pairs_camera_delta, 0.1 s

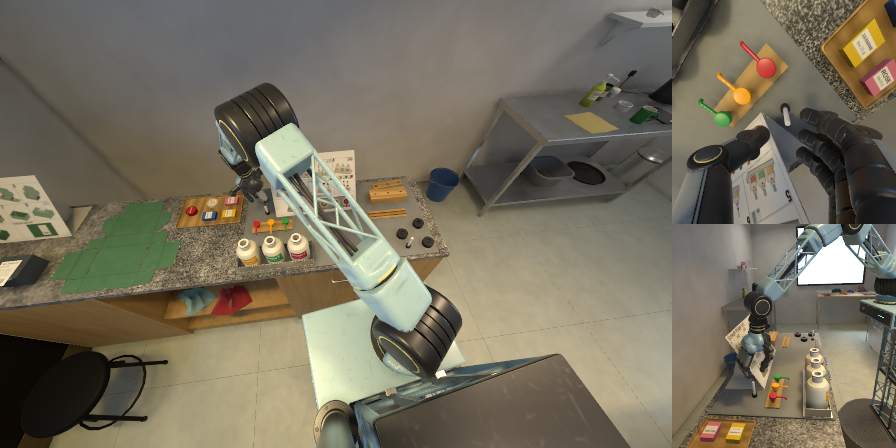R -360 -121 1059, 3 46 88, -75 -58 32, 37, tips 0 -31 176, 30 29 178, 0 29 178, -30 29 178. Base. Camera 940, 0 -58 -81

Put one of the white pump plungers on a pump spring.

position x=-1 y=+2 z=+19 rotation rx=+1.2 ry=+0.5 rz=+0.6 grip=+1 thumb thumb_x=+0 thumb_y=+0 thumb_z=+0 index index_x=+0 index_y=+0 index_z=+0 middle middle_x=+0 middle_y=+0 middle_z=+0 ring ring_x=+0 ring_y=+0 ring_z=+0 | base forward=+0 left=+0 turn_left=+0.0
